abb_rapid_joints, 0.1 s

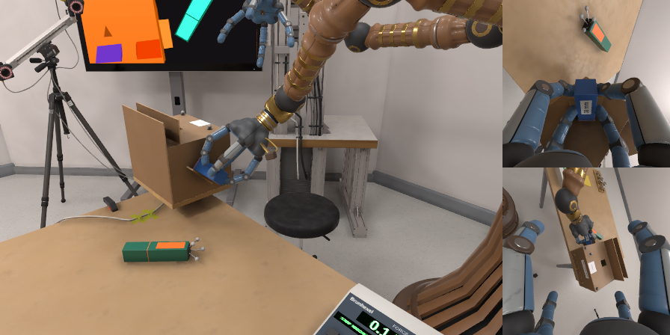R joints 49 80 -54 85 107 -91 47, 772 -237 479, 15 69 -70, 98 -17 5, 195, tips 0 -110 179, 109 0 179, 0 109 179, -109 0 179. L joints 5 109 -137 92 -125 60 -172, 866 38 164, 71 22 -66, 2 94 33, 49, tips 0 35 177, 34 -3 177, 3 -34 177, -34 3 177. Torso joints 257. Camera 685 965 590, 8 -91 -41, -100 -8 -1
T_ROB_R: MoveAbsJ [49.3,79.9,-54.0,85.3,107.1,-90.8,46.8], vmax, fine, tool0;
T_ROB_R: g_MoveTo 195.4;
T_ROB_R: Set_thumb [0.0,-109.6,178.9];
T_ROB_R: Set_index [109.4,0.0,179.0];
T_ROB_R: Set_middle [0.0,109.4,179.0];
T_ROB_R: Set_ring [-109.4,0.0,179.0];
T_ROB_L: MoveAbsJ [5.0,109.1,-136.6,92.4,-125.2,60.0,-171.6], vmax, fine, tool0;
T_ROB_L: g_MoveTo 49.5;
T_ROB_L: Set_thumb [0.0,35.3,177.5];
T_ROB_L: Set_index [33.9,-3.4,177.0];
T_ROB_L: Set_middle [2.7,-33.8,177.2];
T_ROB_L: Set_ring [-33.9,2.5,177.3];
Set_torso [257.1];

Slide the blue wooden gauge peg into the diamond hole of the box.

T_ROB_R: MoveAbsJ [49.4,79.8,-54.0,85.2,107.1,-90.8,46.8], vmax, fine, tool0;
T_ROB_L: MoveAbsJ [3.8,109.5,-137.8,91.3,-124.1,58.7,-171.4], vmax, fine, tool0;
T_ROB_L: g_MoveTo 34.6;
T_ROB_L: Set_thumb [1.0,24.4,172.6];
T_ROB_L: Set_index [19.9,10.3,171.0];
T_ROB_L: Set_middle [-9.6,-19.7,170.3];
T_ROB_L: Set_ring [-20.5,-9.6,170.8];
